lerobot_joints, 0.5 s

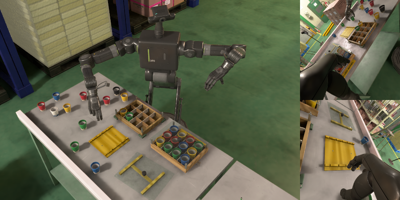R joints 71 60 -62 93 76 -62 7, 554 -314 952, 0 1 -100, 92 38 0, 57, tips 15 11 124, 24 82 125, 6 83 126, -10 41 66, -21 39 59. L joints -12 92 41 103 123 -87 -40, 352 399 1118, 0 1 -100, -50 87 0, 96, tips 15 12 123, 21 -106 124, 4 -106 125, -13 -107 122, -28 -104 102. Torso joints 283. Base. Camera 1808 300 2265, -73 -16 -66, -18 98 -4
{"right_j1.pos": 70.8, "right_j2.pos": 60.3, "right_j3.pos": -62.4, "right_j4.pos": 92.7, "right_j5.pos": 75.7, "right_j6.pos": -61.9, "right_j7.pos": 7.4, "right_grip.pos": 60, "right_thumb_x.pos": 14.8, "right_thumb_y.pos": 10.6, "right_thumb_z.pos": 124.2, "right_index_x.pos": 24.0, "right_index_y.pos": 82.4, "right_index_z.pos": 125.5, "right_middle_x.pos": 6.4, "right_middle_y.pos": 83.3, "right_middle_z.pos": 125.5, "right_ring_x.pos": -10.1, "right_ring_y.pos": 40.5, "right_ring_z.pos": 65.6, "right_little_x.pos": -21.5, "right_little_y.pos": 38.7, "right_little_z.pos": 59.1, "left_j1.pos": -11.5, "left_j2.pos": 92.2, "left_j3.pos": 40.5, "left_j4.pos": 102.7, "left_j5.pos": 123.2, "left_j6.pos": -87.2, "left_j7.pos": -39.6, "left_grip.pos": 100, "left_thumb_x.pos": 15.1, "left_thumb_y.pos": 12.0, "left_thumb_z.pos": 123.1, "left_index_x.pos": 21.1, "left_index_y.pos": -105.7, "left_index_z.pos": 124.2, "left_middle_x.pos": 4.0, "left_middle_y.pos": -106.2, "left_middle_z.pos": 125.3, "left_ring_x.pos": -12.6, "left_ring_y.pos": -106.9, "left_ring_z.pos": 121.5, "left_little_x.pos": -28.1, "left_little_y.pos": -104.4, "left_little_z.pos": 102.2, "t1.pos": 283.2, "forward.pos": 0.0, "left.pos": 0.0, "turn_left.pos": 0.0}

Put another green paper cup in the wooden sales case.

{"right_j1.pos": 72.4, "right_j2.pos": 58.6, "right_j3.pos": -60.9, "right_j4.pos": 69.0, "right_j5.pos": 88.7, "right_j6.pos": -61.8, "right_j7.pos": -20.8, "right_grip.pos": 60, "right_thumb_x.pos": 15.0, "right_thumb_y.pos": 10.7, "right_thumb_z.pos": 124.2, "right_index_x.pos": 23.9, "right_index_y.pos": 82.5, "right_index_z.pos": 125.5, "right_middle_x.pos": 6.3, "right_middle_y.pos": 83.5, "right_middle_z.pos": 125.6, "right_ring_x.pos": -10.1, "right_ring_y.pos": 40.5, "right_ring_z.pos": 65.3, "right_little_x.pos": -21.2, "right_little_y.pos": 38.7, "right_little_z.pos": 58.9, "left_j1.pos": -11.6, "left_j2.pos": 92.1, "left_j3.pos": 40.5, "left_j4.pos": 102.7, "left_j5.pos": 123.1, "left_j6.pos": -87.1, "left_j7.pos": -39.6, "left_grip.pos": 100, "left_thumb_x.pos": 15.0, "left_thumb_y.pos": 12.0, "left_thumb_z.pos": 123.1, "left_index_x.pos": 21.1, "left_index_y.pos": -105.7, "left_index_z.pos": 124.2, "left_middle_x.pos": 4.0, "left_middle_y.pos": -106.2, "left_middle_z.pos": 125.3, "left_ring_x.pos": -12.6, "left_ring_y.pos": -106.9, "left_ring_z.pos": 121.5, "left_little_x.pos": -28.1, "left_little_y.pos": -104.4, "left_little_z.pos": 102.2, "t1.pos": 283.7, "forward.pos": 0.0, "left.pos": 0.0, "turn_left.pos": 0.0}
